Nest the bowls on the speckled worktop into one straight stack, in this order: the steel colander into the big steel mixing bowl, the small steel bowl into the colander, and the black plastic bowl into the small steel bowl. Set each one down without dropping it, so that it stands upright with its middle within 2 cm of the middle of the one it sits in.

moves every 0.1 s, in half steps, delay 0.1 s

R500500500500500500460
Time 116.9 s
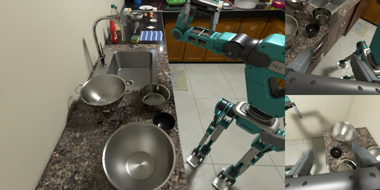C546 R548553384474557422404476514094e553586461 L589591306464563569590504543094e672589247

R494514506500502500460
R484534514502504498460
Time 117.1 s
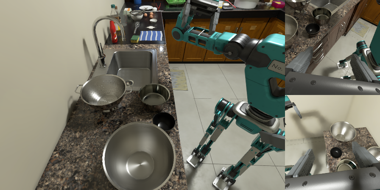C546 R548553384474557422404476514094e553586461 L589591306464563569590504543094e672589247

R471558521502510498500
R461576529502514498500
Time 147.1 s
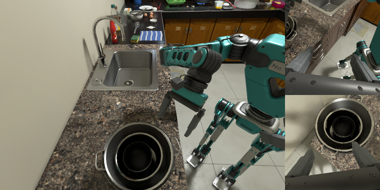C546 R522602317462584461428500569094e529590403 L589591306464563569590504543094e672589247

hold
hold
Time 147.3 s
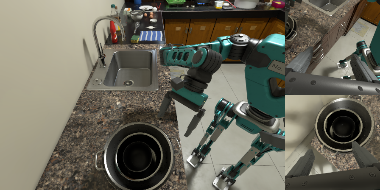C546 R522602317462584461428500569094e529590402 L589591306464563569590504543094e672589247

hold
hold
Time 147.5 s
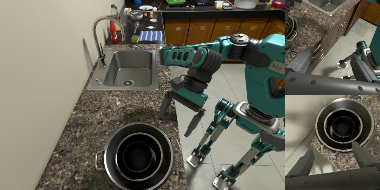C546 R522602317462584461428500569094e529590402 L589591306464563569590504543094e672589247

hold
hold
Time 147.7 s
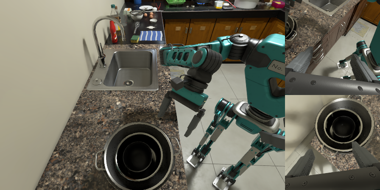C546 R522602317462584461428500569094e529590402 L589591306464563569590504543094e672589247

hold
hold
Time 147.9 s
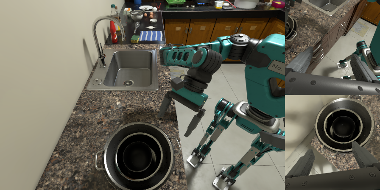C546 R522602317462584461428500569094e529590402 L589591306464563569590504543094e672589247

hold
hold
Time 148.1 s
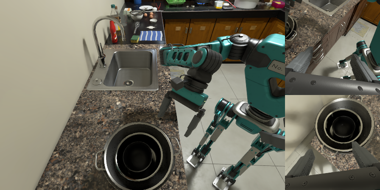C546 R522602317462584461428500569094e529590402 L589591306464563569590504543094e672589247

done
